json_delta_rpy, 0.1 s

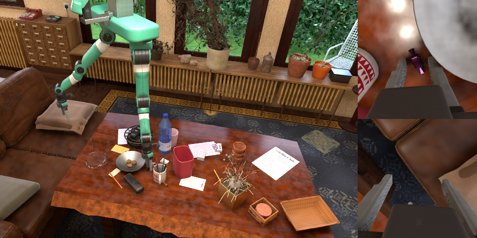R 327 -387 135, 0 0 -100, 0 -100 0, 80. L 59 345 17, 0 12 -99, -1 -99 -12, 34. Base. Camera 803 1467 1417, -53 -61 -59, -77 63 5

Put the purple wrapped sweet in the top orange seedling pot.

{"left": {"grip": 0.39}}
